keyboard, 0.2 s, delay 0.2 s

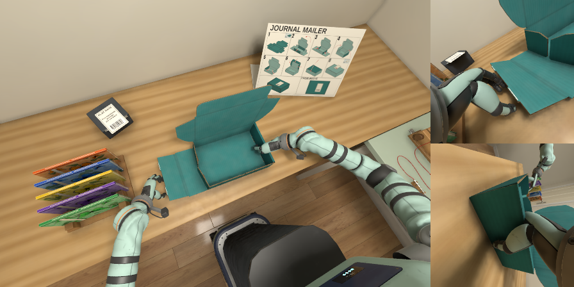R 254 755 292, -21 88 41, -92 -4 -39, 3, tips 12 28 104, 18 44 105, 5 45 105. L -135 750 113, 35 93 13, 27 4 -96, 40, tips 13 -13 104, 18 -66 105, 3 -65 105. Base. Camera 774, 8 93 37, 100 -9 0

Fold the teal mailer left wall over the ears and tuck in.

R> x3 L> d12 r17 w5 i3 e7 j1
